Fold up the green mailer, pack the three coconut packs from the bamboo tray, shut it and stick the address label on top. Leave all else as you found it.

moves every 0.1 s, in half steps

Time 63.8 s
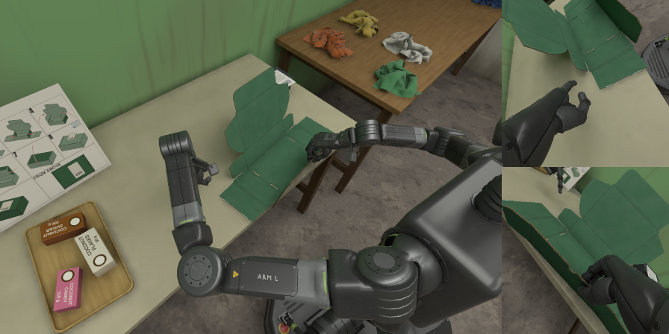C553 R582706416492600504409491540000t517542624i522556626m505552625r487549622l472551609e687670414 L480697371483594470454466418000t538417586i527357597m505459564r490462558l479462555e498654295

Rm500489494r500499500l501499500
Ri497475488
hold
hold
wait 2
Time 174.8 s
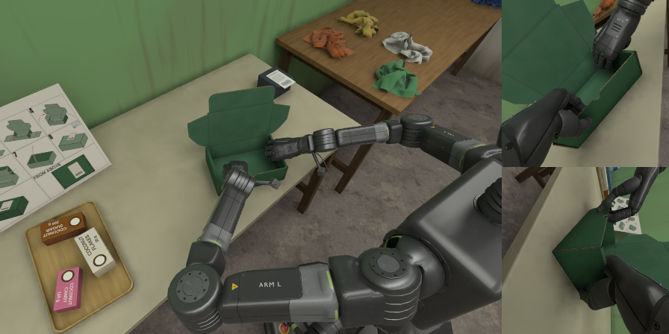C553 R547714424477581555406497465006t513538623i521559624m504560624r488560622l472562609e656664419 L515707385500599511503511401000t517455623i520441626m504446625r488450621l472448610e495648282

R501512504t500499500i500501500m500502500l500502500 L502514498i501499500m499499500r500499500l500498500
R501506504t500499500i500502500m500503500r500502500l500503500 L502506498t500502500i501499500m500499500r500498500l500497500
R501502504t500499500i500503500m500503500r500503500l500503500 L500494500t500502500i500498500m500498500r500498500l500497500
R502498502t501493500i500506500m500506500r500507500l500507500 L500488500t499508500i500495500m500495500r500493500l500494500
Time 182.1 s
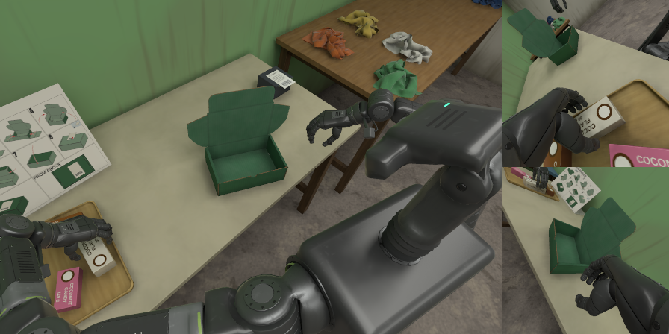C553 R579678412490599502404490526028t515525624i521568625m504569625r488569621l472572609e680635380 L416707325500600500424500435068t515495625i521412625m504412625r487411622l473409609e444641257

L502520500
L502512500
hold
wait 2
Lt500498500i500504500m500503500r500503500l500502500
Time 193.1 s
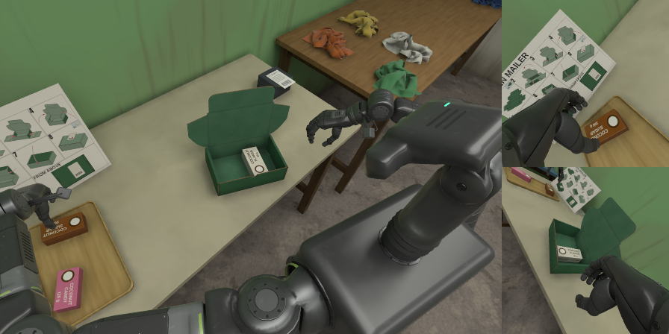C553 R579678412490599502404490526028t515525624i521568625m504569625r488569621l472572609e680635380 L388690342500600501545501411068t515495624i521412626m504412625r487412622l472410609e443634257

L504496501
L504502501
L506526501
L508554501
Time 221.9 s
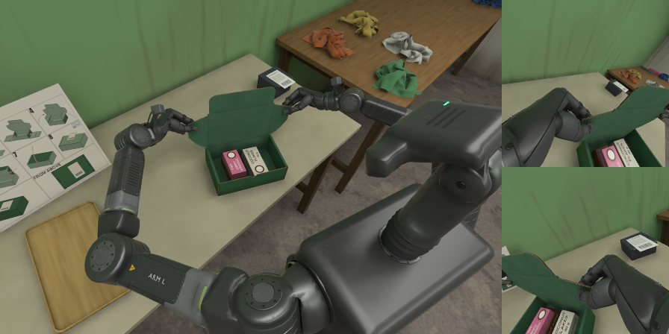C553 R551672442420553470465500594001t515536625i521552626m504553626r487552622l472553609e664645391 L475672414579554529534500406001t515464625i521449626m504448626r487449622l472447609e453657300

Rt500503500 Lt501493498i500505498m500502499r500505499l500505500
Rt501507497i499494498m500499498r500495500l500496500 Lt502486495i499508497m500503498r501503499l500504500
Rt501515494i499490496m500497497 Lt502480492i499511495m500505497r501504498
Rt502520492i499488495m500495497r501496498 Lr501504498
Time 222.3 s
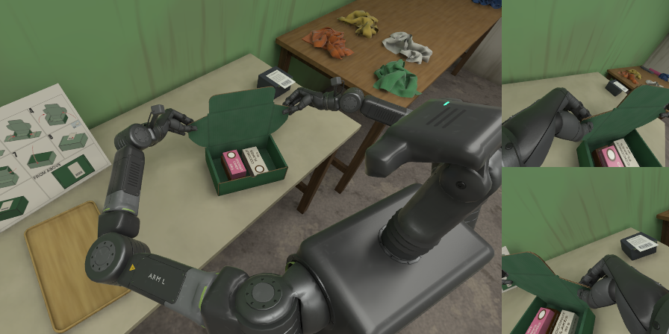C553 R551672442420553470465500594000t515537624i521550626m504551624r487549623l472550610e664645391 L475672414579554529534500406000t515463624i521450625m504449625r487450622l472451609e453657300

Rt502520492m500496498r501496498 L500496498t502480492i499512495m500505497r500503498
Rt502520492
Rm501497499r501497499
Ri498488495r501496498 Lm501505498r501503499
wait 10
R501498490500512498500 L505496491500488500500
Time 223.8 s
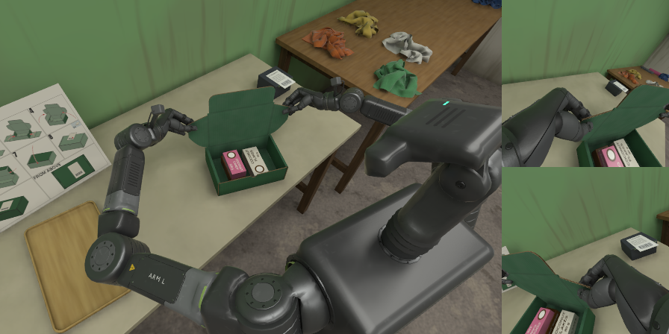C553 R551672442420553470465500594000t516537624i522550626m504551625r487549622l472549609e664645391 L475672414579554529534500406000t515462624i521450626m504449625r487450622l472451609e453657300

R503500480500522498500 L509496483500476500500
R502500472500526500500 L513496478500472500500
R500500470500530500500 L515498478500468500500
R498500471500534500500 L519498479500466500500
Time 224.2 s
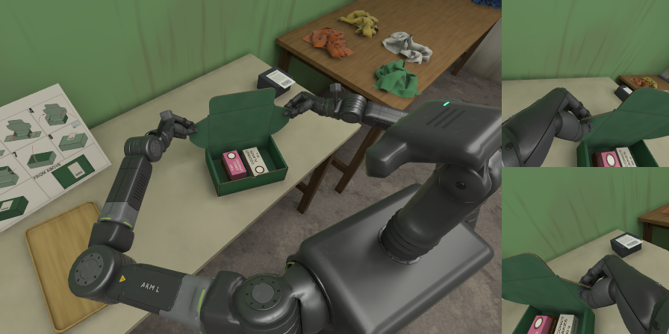C553 R552672438417554486483500599000t516538624i522550626m504551625r487550622l472549609e668645389 L476672411571554545553500415000t514462624i521450625m504449625r487449622l472451609e448654291

R496500473498536502500m500498499 L525498480500468498500
R492500471498536502500 L529498484500468498500i499511496r501505498
R488498470500534502500 L530498488500466498500
R484498471500534502500 L532498491500464498500
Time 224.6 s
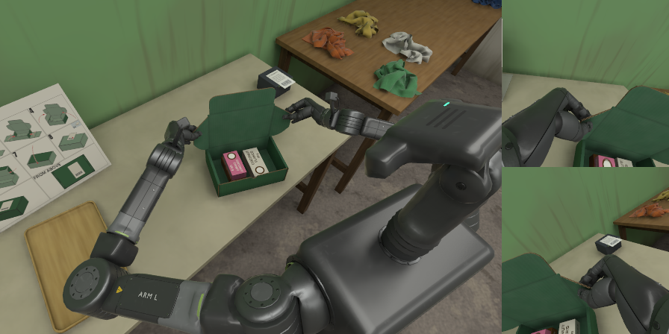C553 R551672434416554509510500600000t515538624i522551626m504551625r488549622l472549609e666654387 L479672408558554561572500431000t515462624i521449626m504449625r488451622l472451609e449657286

R482500471500534500500 L534498491500466500500
R480500471500534500500 L533498493500466500500
R478500470500534500500 L533498495500466500500i499513495r499500500e529538533
R476500472498534500500 L535500497500466500500t501481493r500501500e532534541
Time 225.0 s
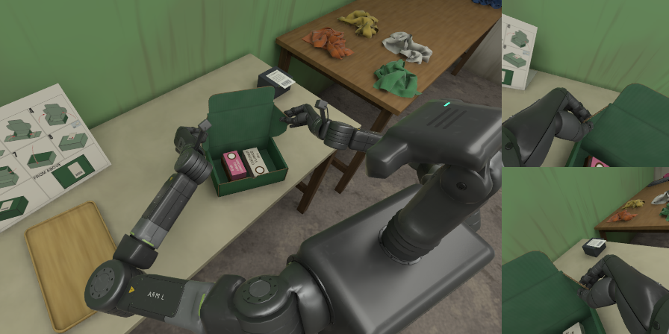C553 R549672431421553531536499593000t516538624i522553626m504550624r488547621l472549609e655663389 L484672406540554574588500452000t516462624i521448626m504450625r488453621l472451609e454666290

R472500474498534500500 L538500500500466500500e539536550
R469500475500532500500t500518493m500499500 L540500504500466500500e544536559
R465500477500532500500 L541500508500468500500e549530564
R461502478498530500500 L543500510500470498500e553526567
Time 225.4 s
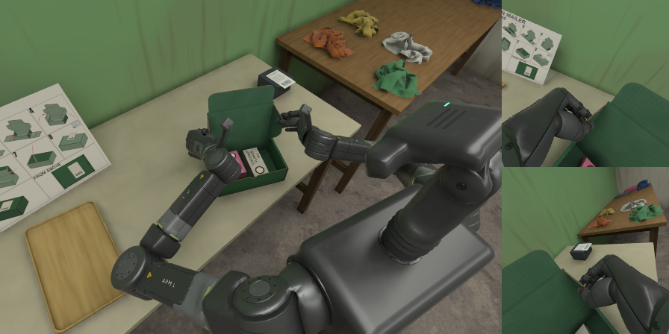C553 R546671428432553551560499580000t517539624i522555627m504552625r488546620l472549609e636671392 L488671407519554582597501478000t517462624i522446627m504450625r488454621l472451609e462673300

R457502479498530500500 L544500515500470498500e558520569
R460502482498522502500t497516494i498482493m500496499 L540500516500476500500t498482493i498516494
R472502488498508500500t499517493m501492496 L529502510500490500500
hold
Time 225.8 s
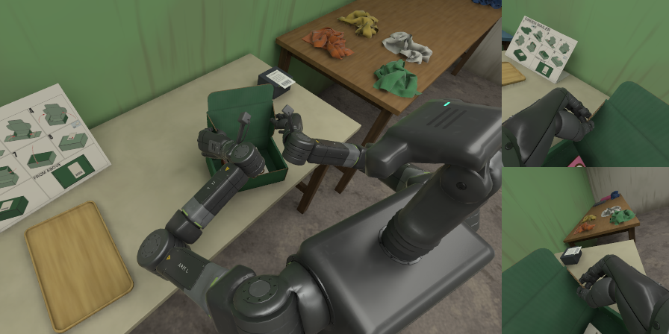C553 R541671427444553564575499566002t518540624i522559628m504555627r488546621l472549609e620673391 L492671409501553585600501498002t518462624i520444627m504447626r488454621l472451609e471676311

Lt496483493
Rm500490495r500501500 L516502504
R493502495498484502500t499509497i498488497m500494497r500501500 L510502503498514498500t497490497i500510497m500504498
R506502503498470502500t500501500i500499500m500499500r500499500 L494502501498528498500t500499500i500501500m500501500
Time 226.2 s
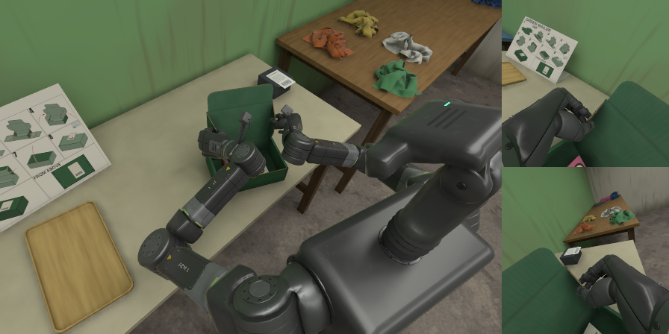C553 R541671427443553563574499568003t519540623i522560628m504555627r488547620l472549609e621673391 L492671409502553585600501497002t518462624i520443627m504447626r488454621l472451609e471675311

R517504509498460500500t500499500i500501500m501501500r500501500l500501500 L482504497498540498500t500501500i500499500m500499500r500499500l500499500
R525504512498458500500t500499500m500502500l500502500 L473504494500542498500t500501500i500499500m500498500r500498500l500498500
R528504514498458500500t499498500i500503500m500503500r500503500l500503500 L469504493500540498500t500502500i500498500m500497500r500497500l500497500e444470431
R530502517498460498500t499498500i500507501m500503500r500503500l500504500 L467504493498540500500i500494501m500497500r500497500l500497500
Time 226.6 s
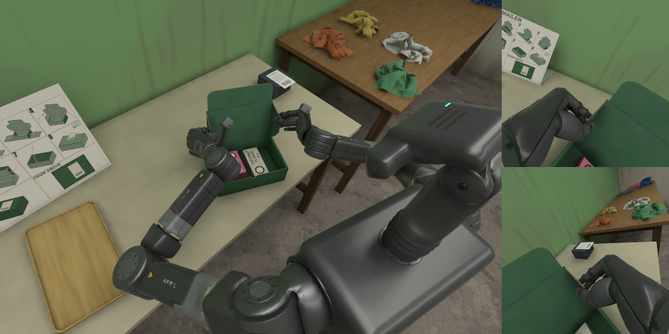C553 R546671429427553544552500585006t520538624i522560628m504557627r488548620l472551609e642670391 L488671408526553581595500469006t518465625i520443627m504445626r488452621l473449609e460671298

R535500511497470495500t498491500i500512499m500508499r500508500l500509500 L464500484494530501500t499508500i499488500m500491500r500492500l500491500
R543496498494488487500t497486500i499513497m500512498r500519501l500517500e555462498 L466496469487512506500t498513500i500482497m500487500r500481501l500482500
R548496489491502480500t497482500i499512497m500514498r500522501l500520500 L469496461480498509500t498517499i501484497m500486499r500478501l500481500
R548496491491506478500t498481500i499512498m500516499r500522501l500520500 L469498463478494511500t498518499i501486498m500485499r500478501l500479500
